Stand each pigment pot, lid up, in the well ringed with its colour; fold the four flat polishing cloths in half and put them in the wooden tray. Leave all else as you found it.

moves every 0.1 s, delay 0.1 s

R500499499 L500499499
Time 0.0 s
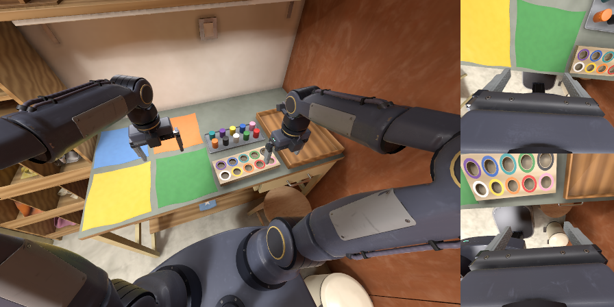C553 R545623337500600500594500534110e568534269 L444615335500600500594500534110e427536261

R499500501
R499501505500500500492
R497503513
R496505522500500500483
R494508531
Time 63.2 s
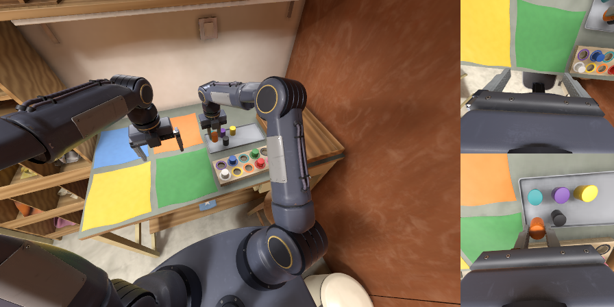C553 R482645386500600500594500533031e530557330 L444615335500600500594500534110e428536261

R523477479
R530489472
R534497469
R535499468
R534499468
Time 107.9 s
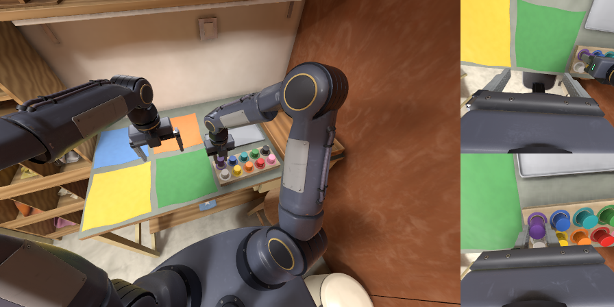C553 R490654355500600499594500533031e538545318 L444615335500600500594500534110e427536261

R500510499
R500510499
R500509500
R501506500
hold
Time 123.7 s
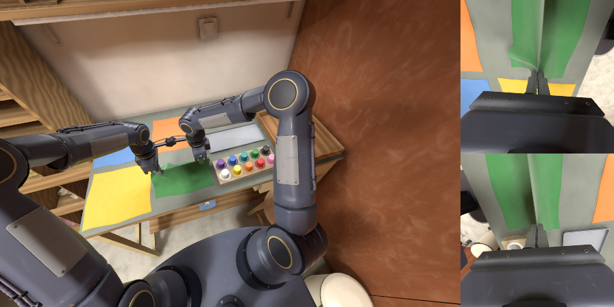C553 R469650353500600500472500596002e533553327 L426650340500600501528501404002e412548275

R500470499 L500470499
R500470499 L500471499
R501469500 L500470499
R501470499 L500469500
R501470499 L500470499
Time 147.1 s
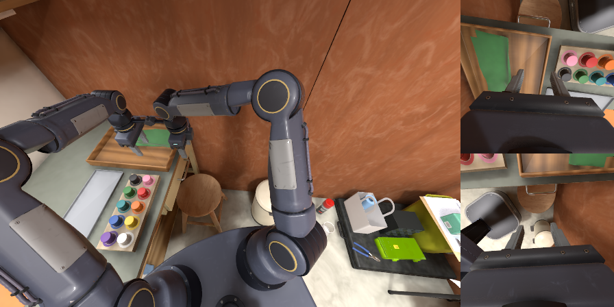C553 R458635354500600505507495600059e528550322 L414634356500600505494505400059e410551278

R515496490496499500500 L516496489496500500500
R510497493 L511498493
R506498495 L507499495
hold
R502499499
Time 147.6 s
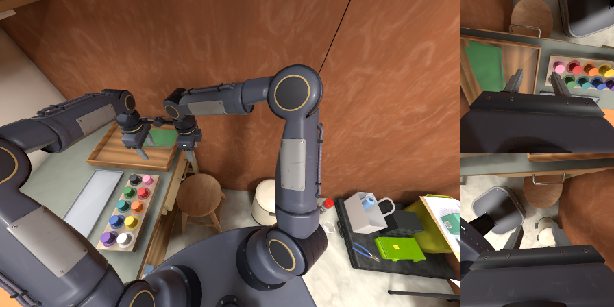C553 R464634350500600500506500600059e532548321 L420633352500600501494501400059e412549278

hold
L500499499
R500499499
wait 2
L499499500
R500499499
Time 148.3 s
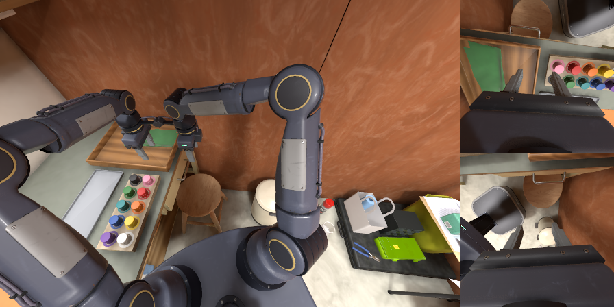C553 R464633350500600500506500600059e532548321 L420633352500600501494501400059e412549278

L500500499
hold
hold
hold
B500500503
B500501507
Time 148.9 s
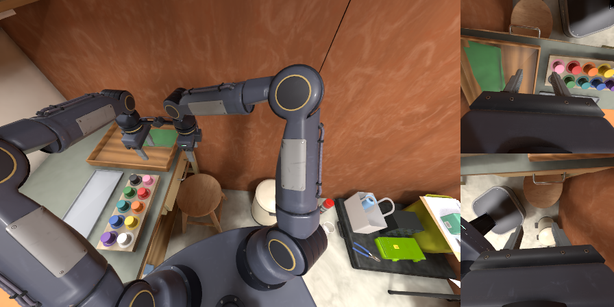C553 R464633350500600500506500600059e532548321 L420633352500600501494501400059e412549278

B499501511
B499501514
B499501516
B499502516
R500500500 B499502516
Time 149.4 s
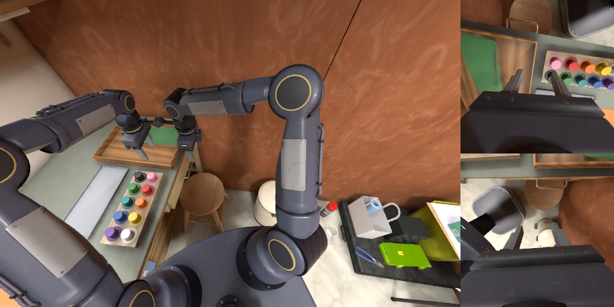C553 R464633350500600500506500600059e532548321 L420633352500600501494501400059e411549277

B500502515
B500501514
B499501511
B499501508
hold
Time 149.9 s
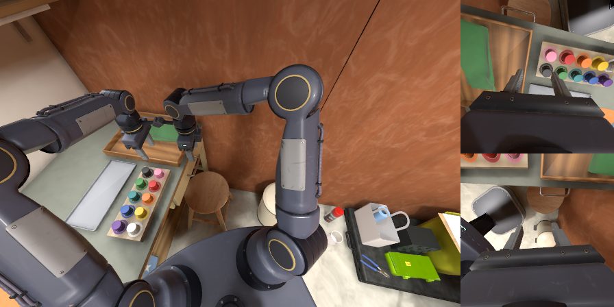C553 R464634350500600500506500600059e532548321 L420633352500600501494501400059e411549277

hold
hold
hold
hold
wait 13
B499500502
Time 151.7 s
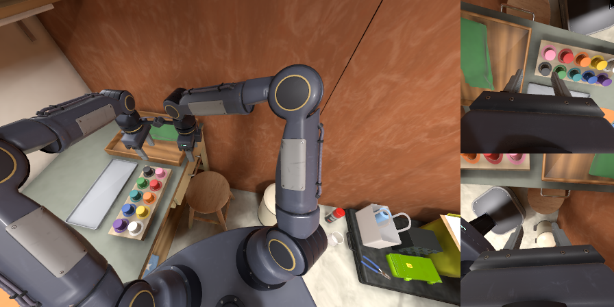C553 R464634350500600500506500600059e532548321 L420633352500600501494501400059e411549278

B497500512
B494499527
B491499543
B488498556
B486498565
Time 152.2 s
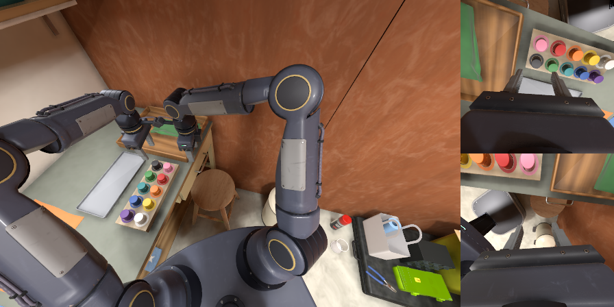C553 R464634350500600500506500600059e534548321 L420633352500600501494501400059e412549279

B484498573
B484498573
B485498570
B487498565
B489498554
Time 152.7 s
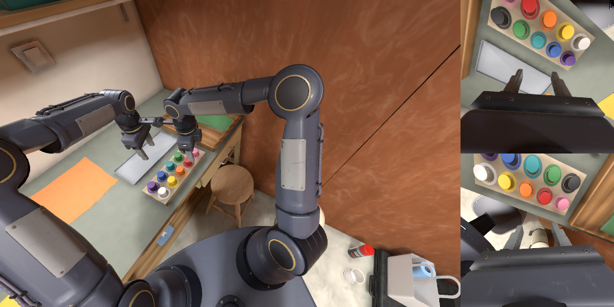C553 R464633350500600500506500600059e534548321 L420633352500600501494501400059e412549280

B491499540
B494500524
B498500511
B500500509
B501501516
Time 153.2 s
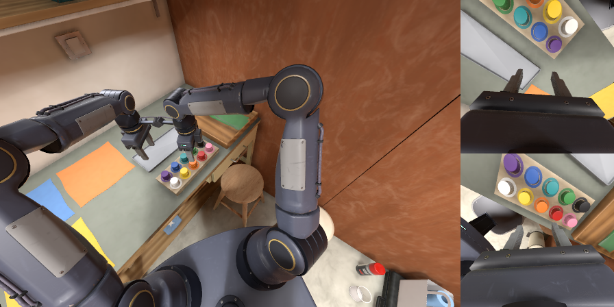C553 R464634350500600500506500600059e532548321 L420633352500600501494501400059e411549278

B502503527
B502504538
B502504548
B502504556
B503505563
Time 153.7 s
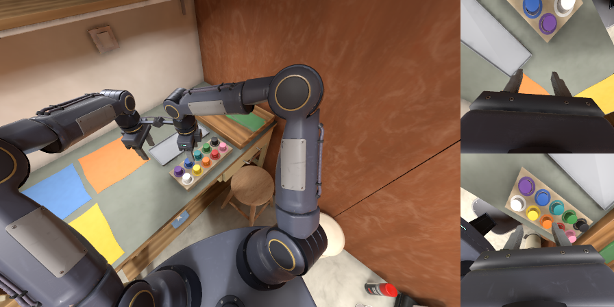C553 R464634350500600500506500600059e532548321 L420633352500600501494501400059e411549278

B503506571
B503507576
B503507579
B503507582
B503507584
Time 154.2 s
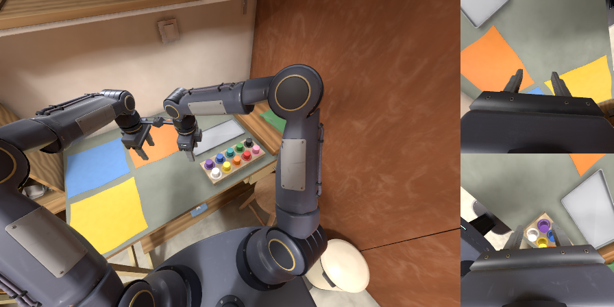C553 R464634350500600500506500600059e535548320 L420633352500600501494501400059e413549280

B504508587
B504507583
B503507581
B503507578
B503506571
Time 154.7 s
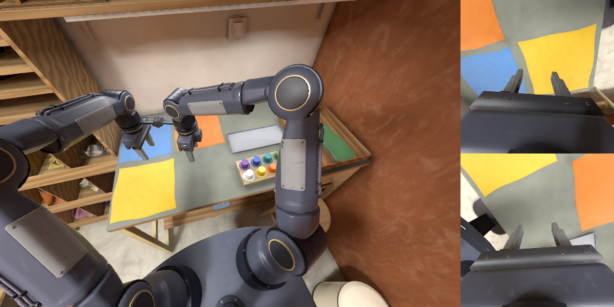C553 R464634350500600500506500600059e535548320 L420633352500600501494501400059e413549280

B503505565
B502505557
B502505550
B502504542
B502502530
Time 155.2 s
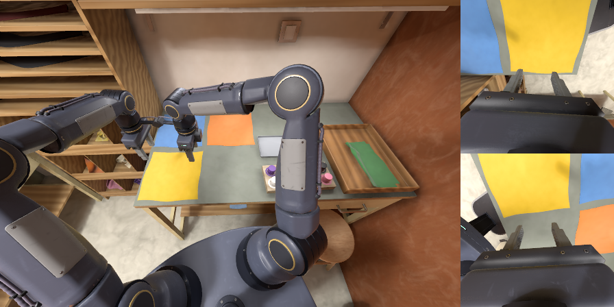C553 R464634350500600501506499600059e533548321 L420633352500600501494501400059e412549278

B501501519
B500501510
hold
hold
hold
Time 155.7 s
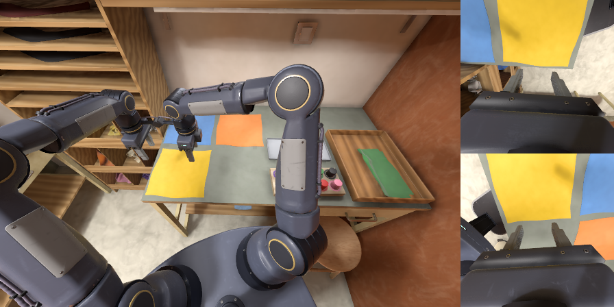C553 R464634350500600500506500600059e532548321 L420633352500600501494501400059e412549278

R501502499 L501501499
R500504499 L500504499
R500509499 L500509499
R500513499 L500514499
R501518499 L500518499
R501522498500500500497 L500522499500500500497
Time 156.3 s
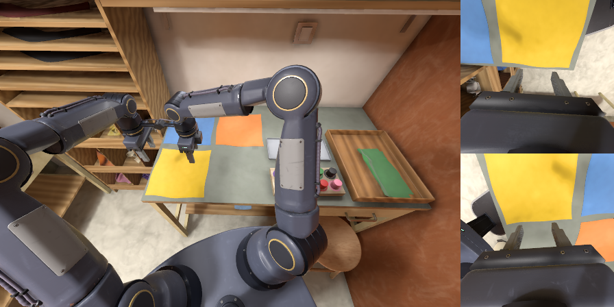C553 R464638350500600501506499600059e531550323 L420638352500600501494501400059e411551279

R500525498 L500524499
R500526499 L500526499
R500526499 L499526498500499500500
R500525499500500500497 L499526499500499500497
R500525498 L499525499
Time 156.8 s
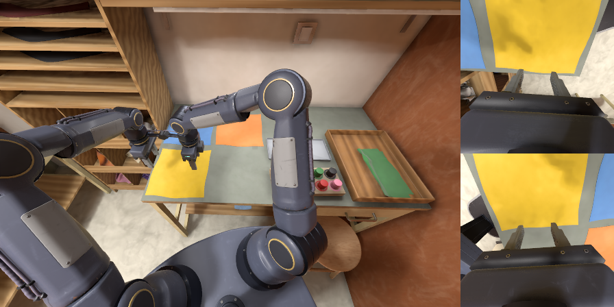C553 R464651350500600500506500600053e527554326 L419651352500600501494501400053e410555284

R500524498 L500524499
R500520498 L500520499
R500517499 L500516499
R500511500 L500510499
R500506499 L500507499
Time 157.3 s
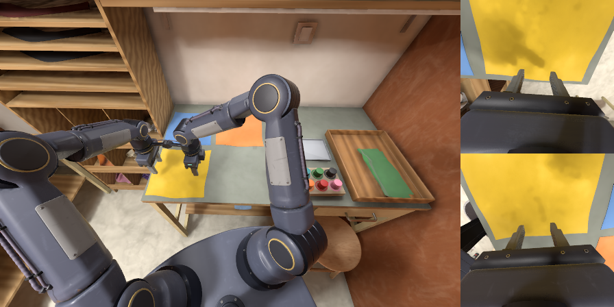C553 R464662349500600500506500600053e524558329 L419662352500600500494500400053e409559288

R501502499
hold
hold
R500499499
hold
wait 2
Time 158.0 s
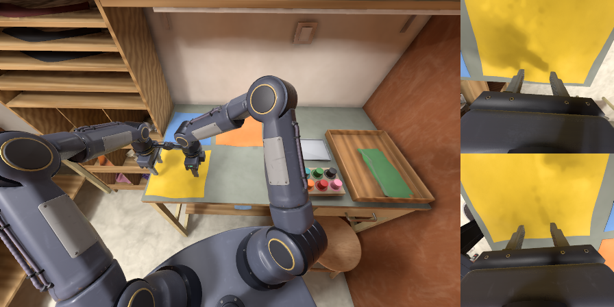C553 R464663349500600500506500600053e524558330 L419663352500600501494501400053e409559288

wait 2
R501500500 L502500499
R503501500 L503502500
R504503500 L504504501499500500500
R505505500 L504505501
R505506501499500500500 L505505501
R505505501 L505504502500501501500
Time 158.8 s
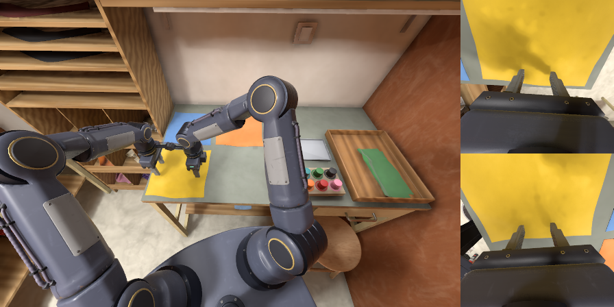C553 R465666350500600500506500600053e524559330 L420666352500600500494500400053e410561290

R503504501 L503504501
R502505500 L502504500
R501505499 L500505499
R501505499 L500505499
R500504499 L500504499
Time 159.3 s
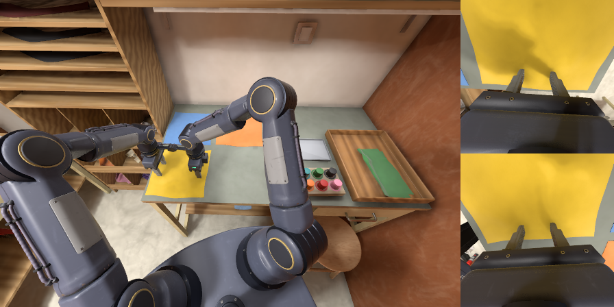C553 R466668350500600499506501600053e524560331 L421668353499600499494499400053e410562292

R500503499 L501503499
R500503499500500500497 L501503499500500499497
hold
hold
R500503499500500501496 L501503499499500500509
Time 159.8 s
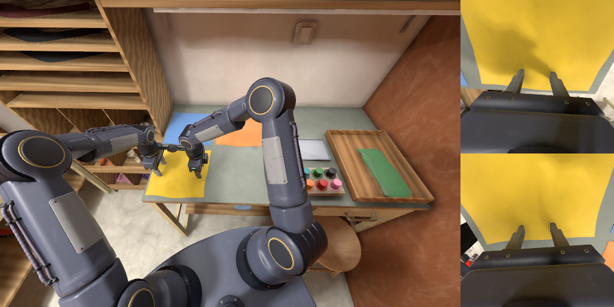C553 R466668351500600500506500600051e523560332 L421668353500600500494500400051e410562292

hold
hold
L501503499500500500500
hold
R500503499500500500503
hold
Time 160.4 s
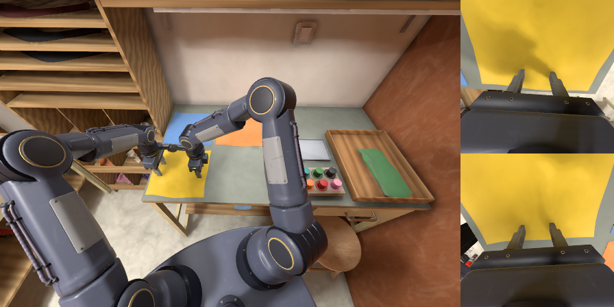C553 R466668351500600500506500600050e524560332 L421668353500600500494500400052e410562292

hold
R500503499500500500497 L501503499500500500495
hold
hold
hold
hold
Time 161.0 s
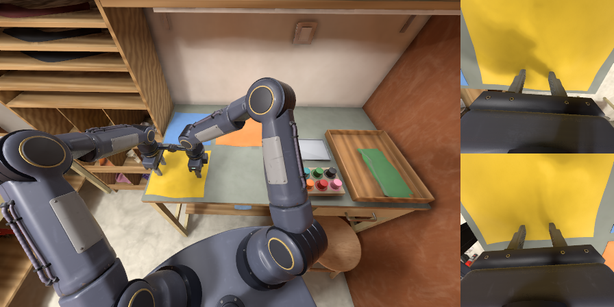C553 R466668351500600500506500600048e523560332 L421668353499600500494500400047e410562292

hold
R501503499500500501495 L501503499499500500495
hold
L501503498
hold
hold
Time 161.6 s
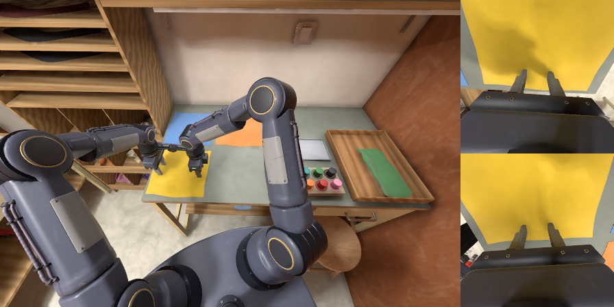C553 R466668350500600500506500600043e524560332 L421668354499600500494500400043e410562292

hold
R500499499 L500499499500500500500
hold
R500500499
L501500499
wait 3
R501501499 L501501499
R501502499
L501502499
hold
hold
R500502499500500500495 L501502499500500500495
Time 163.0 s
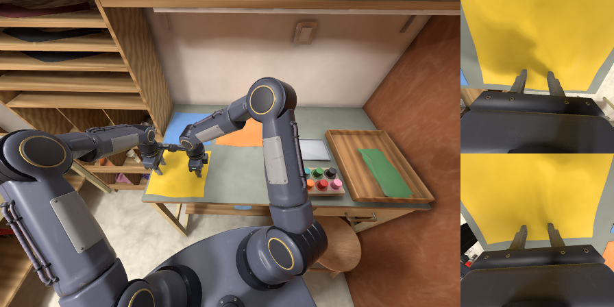C553 R466668350500600500506500600043e524560331 L421668354499600500494500400042e410562292

hold
hold
hold
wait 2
R501502500500500500495 L501502499500500500495
hold
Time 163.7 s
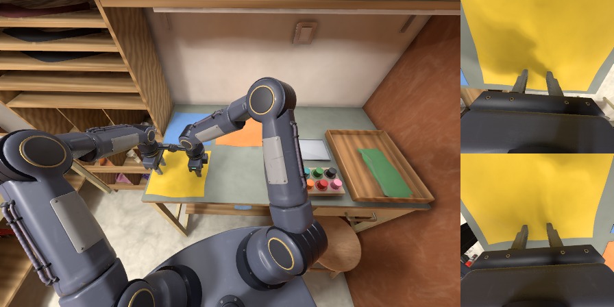C553 R466668350500600500506500600034e524560331 L421668354499600500494500400034e410562292

hold
hold
R501502500500500500495 L500502499500500500495
hold
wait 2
R501502499500500500495 L500502499500500500495
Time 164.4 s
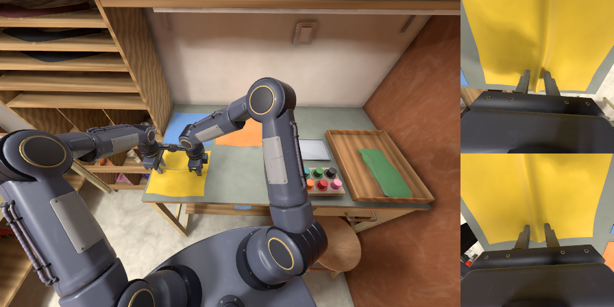C553 R466668350500600500506500600029e524560332 L421668354499600500494500400029e410562292

hold
hold
hold
R501502499500500500495 L500502499500500500495
hold
hold
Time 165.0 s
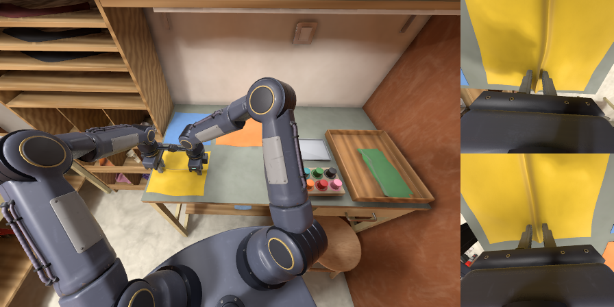C553 R466668350500600500506500600020e524560331 L421668354499600500494500400020e410562292

hold
R501502499500500500494 L500502499500500500494
hold
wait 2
R501502500500500500492 L500502499500500500492
hold
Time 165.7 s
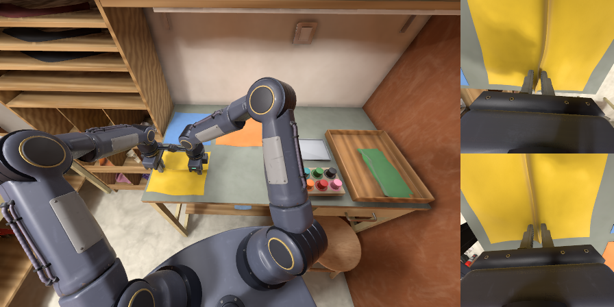C553 R466668350500600500506500600008e524560331 L421668354500600500494500400008e410562292

R501502499500500500503
L500502500500500500503
R501502500500500500495 L500502499500500500495
hold
hold
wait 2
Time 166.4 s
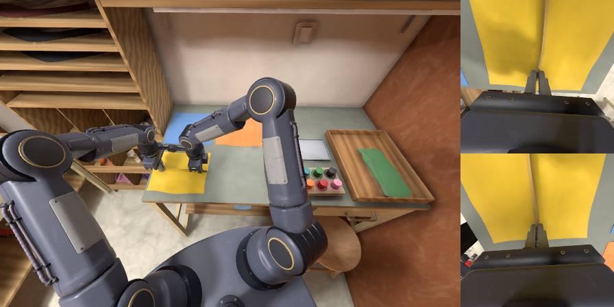C553 R466668350500600500505500600002e524560332 L421668353500600500494500400002e410562292

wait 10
R501500500 L501500500
R501497500 L501497500
R501492500 L501492500
R500486499 L500486499
R500483498500501500500 L500483498
R501483499 L500483498
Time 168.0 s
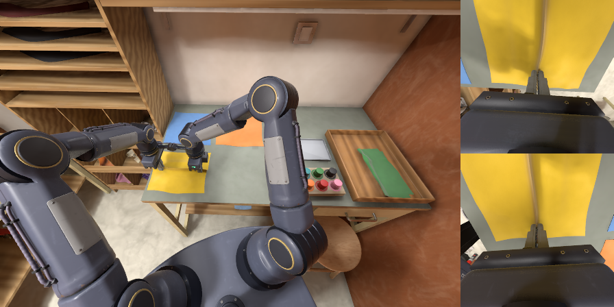C553 R466665350500600500506500600002e525558330 L421665353500600500494500400002e410560289

R501484499 L501484499
R500483500 L501483500
R500480499 L501480499
R501477499 L500477499
R501473499 L500473499
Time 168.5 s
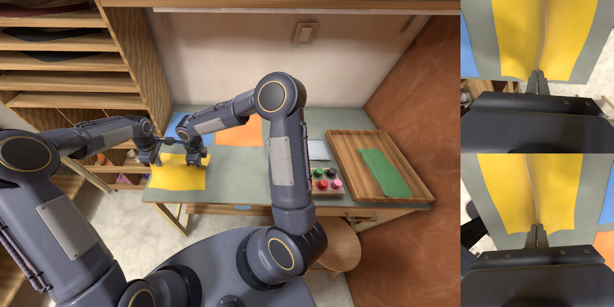C553 R466655350500600500506500600002e528554326 L421656353500600500494500400002e411556286

R501471499 L501471499
R500470499 L500470499499500500500
R500469500 L500469499
R501470499 L501470499
R501470499 L501470499
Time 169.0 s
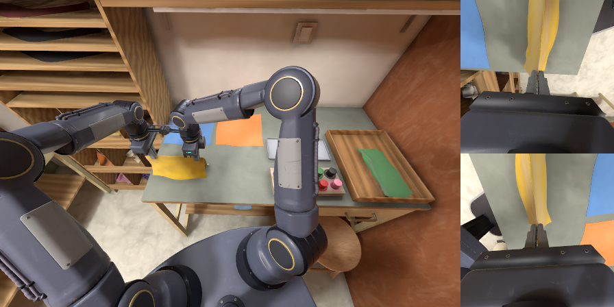C553 R466642350500600500506500600002e532550323 L421642353500600500494500400002e412552282

R500470499 L501469499
R500470499 L500470499
R501471499 L500471499
R501472499 L501473499
R500477499 L501476500
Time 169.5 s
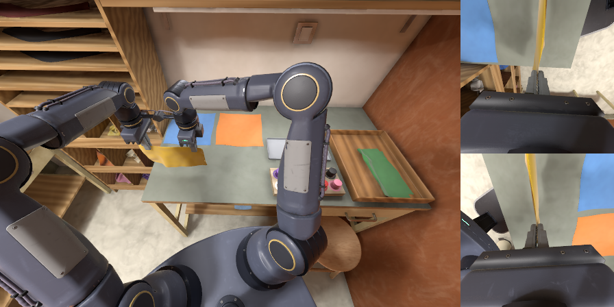C553 R466625350500600500506500600002e535545317 L421625353500600500494500400002e413548277

R500482499 L500481499
R500488500 L500488499
R501492499 L501492499
R501496499 L501496499
hold
